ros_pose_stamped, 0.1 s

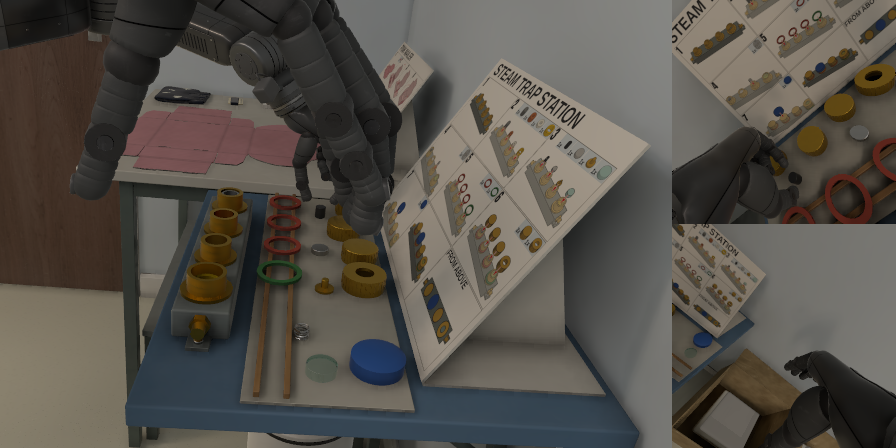R 472 -339 283, 0 0 -100, 100 0 0, 96, tips 15 -12 123, 21 106 124, 4 106 125, -13 107 122, -28 104 102. L 598 256 42, 0 1 -100, -99 14 1, 15, tips 15 -26 124, 15 -67 125, 6 -44 74, -10 -40 66, -22 -39 60. Base. Camera 478 -603 386, 15 90 -41, 99 -12 11
right_pose: {position: {x: 0.4720, y: -0.3393, z: 0.2834}, orientation: {x: -0.707, y: -0.707, z: 0.001, w: 0.001}}
right_gripper: {position: 0.0960}
right_thumb: {thumb_x: 0.0150, thumb_y: -0.0120, thumb_z: 0.1231}
right_index: {index_x: 0.0211, index_y: 0.1057, index_z: 0.1242}
right_middle: {middle_x: 0.0040, middle_y: 0.1063, middle_z: 0.1253}
right_ring: {ring_x: -0.0125, ring_y: 0.1067, ring_z: 0.1216}
right_little: {little_x: -0.0281, little_y: 0.1044, little_z: 0.1022}
left_pose: {position: {x: 0.5983, y: 0.2556, z: 0.0416}, orientation: {x: -0.656, y: 0.755, z: 0.004, w: 0.000}}
left_gripper: {position: 0.0148}
left_thumb: {thumb_x: 0.0149, thumb_y: -0.0257, thumb_z: 0.1244}
left_index: {index_x: 0.0155, index_y: -0.0674, index_z: 0.1251}
left_middle: {middle_x: 0.0063, middle_y: -0.0435, middle_z: 0.0739}
left_ring: {ring_x: -0.0098, ring_y: -0.0400, ring_z: 0.0663}
left_little: {little_x: -0.0216, little_y: -0.0388, little_z: 0.0600}
base: {forward: 0.0000, left: 0.0000, turn_left: 0.000}

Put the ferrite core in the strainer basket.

right_pose: {position: {x: 0.4722, y: -0.3391, z: 0.2833}, orientation: {x: -0.707, y: -0.707, z: 0.000, w: 0.001}}
left_pose: {position: {x: 0.5991, y: 0.2552, z: 0.0272}, orientation: {x: -0.656, y: 0.755, z: 0.004, w: 0.000}}
left_gripper: {position: 0.0146}
left_thumb: {thumb_x: 0.0148, thumb_y: -0.0263, thumb_z: 0.1240}
left_index: {index_x: 0.0153, index_y: -0.0670, index_z: 0.1253}
left_middle: {middle_x: 0.0062, middle_y: -0.0435, middle_z: 0.0734}
left_ring: {ring_x: -0.0098, ring_y: -0.0400, ring_z: 0.0657}
left_little: {little_x: -0.0206, little_y: -0.0388, little_z: 0.0597}
base: {forward: 0.0001, left: 0.0000, turn_left: 0.000}
